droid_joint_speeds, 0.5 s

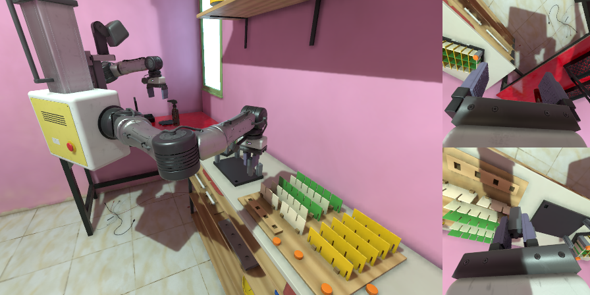R joints 82 118 -79 110 95 -92 -2, 216 -652 184, 1 0 -100, 9 100 0, 21. L joints 113 19 -86 99 113 -97 82, 449 12 335, 0 0 -100, 0 100 0, 94. Torso joints 216. Base. Camera -442 -883 557, 80 44 -41, 48 -88 -1

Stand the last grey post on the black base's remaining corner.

[0.04, -0.14, -0.01, 0.12, -0.01, -0.04, -0.44, 1.00, -0.01, 0.00, -0.01, 0.01, -0.01, 0.01, 0.00, 0.00, 0.006, 0.000, 0.000, 0.000]
